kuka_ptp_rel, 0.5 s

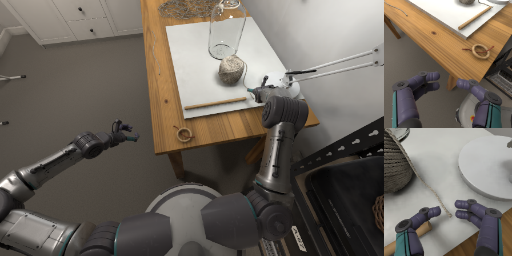R joints 120 22 -12 71 -22 -2 113, 495 -407 810, 64 -31 -71, -44 -90 -1, 17, tips 0 -14 84, 8 14 85, -8 14 85. L joints 126 64 45 121 -84 -21 91, 369 144 853, 49 -59 -64, -77 -64 0, 21, tips 0 17 84, 8 -15 85, -8 -15 85. Torso joints 192. Camera 44 -12 1412, 47 -9 -88, -19 -98 0

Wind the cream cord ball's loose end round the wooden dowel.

R: PTP_REL {A1 -2.17, A2 11.55, A3 17.25, A4 -10.32, A5 -9.13, A6 -16.73, A7 -22.06}
L: PTP_REL {A1 -0.02, A2 0.01, A3 0.01, A4 -0.02, A5 0.05, A6 0.00, A7 -0.06}
L: GRIP(20.8)
